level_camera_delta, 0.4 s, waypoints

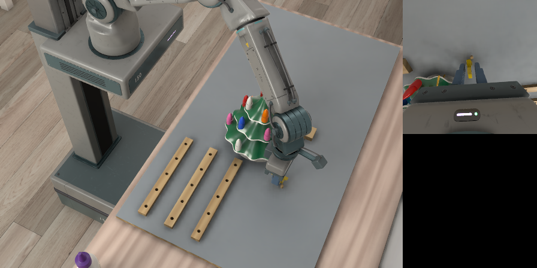R 200 1109 663, 0 100 0, -49 0 -87, 22. Base. Camera 1155, 0 81 58, 100 0 0

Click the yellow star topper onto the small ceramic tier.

R500499500500500500478 B500500500
